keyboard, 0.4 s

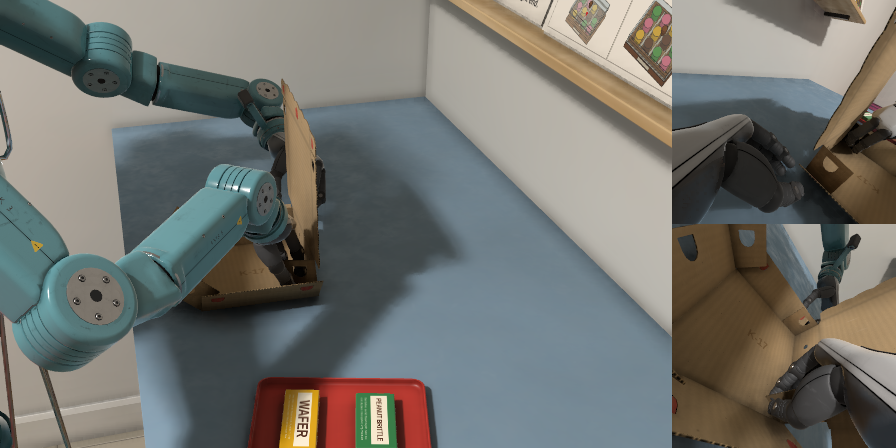R -66 658 1018, 28 96 -2, 10 0 100, 0, tips 14 38 124, 21 50 124, 4 50 124. L -78 643 1224, -23 54 -81, -97 -8 22, 19, tips 15 -30 124, 21 -64 126, 4 -64 125. Base. Camera 1475, 0 48 87, 100 0 0

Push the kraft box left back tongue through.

R> a1 f2 L> d7 r2 s21 e1
